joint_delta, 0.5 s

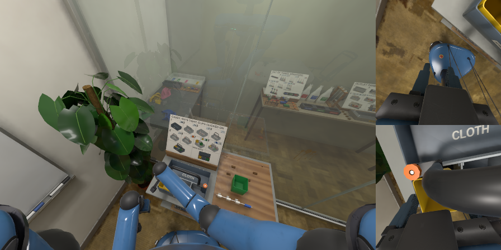R joints -47 22 70 -5 -89 68, 430 136 154, 9 -3 -100, -35 -94 -1, 94. L joints 6 -29 129 0 -97 0, 268 234 190, 5 0 -100, 10 -100 0, 36. Torso joints 815. Base. Camera 112 0 994, 71 0 -71, 0 -100 0

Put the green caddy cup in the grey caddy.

R520438644500420473500 L498499501499500502500 B500500500
